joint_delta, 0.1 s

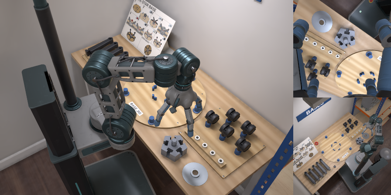R joints 82 -44 -17 107 -46 90 -81, 290 -260 324, 0 0 -100, 2 100 0, 160, tips 0 -90 158, 91 0 158, 0 91 158, -91 0 158. Torso joints 585. Base. Camera -83 -820 1130, 27 63 -73, 91 -41 -1

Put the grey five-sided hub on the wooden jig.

R368650403599703495304480t500512500i488500499m500488499r512500499 B500500500
